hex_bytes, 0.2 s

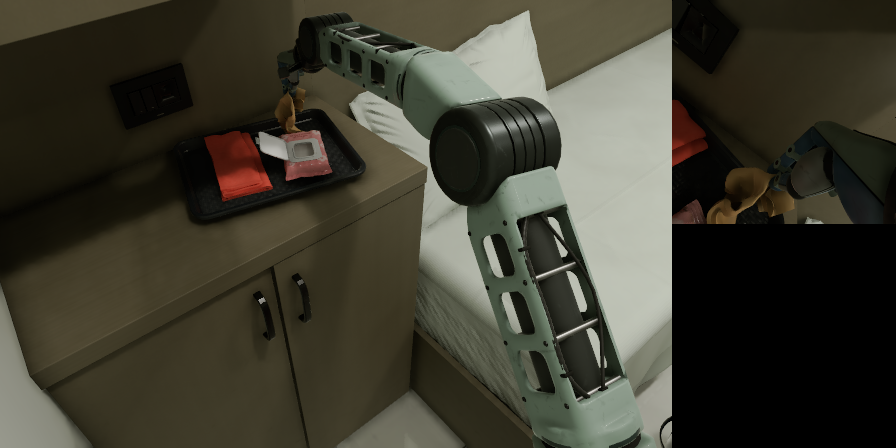R -124 497 982, -14 96 23, -51 -27 82, 0, tips 12 33 105, 20 39 105, 5 40 106, -9 36 47, -18 35 43. Camera 1481, -4 67 74, 100 5 0

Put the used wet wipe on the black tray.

8D680390788F7F3800FFF800800800800800800800800800800800800800800800
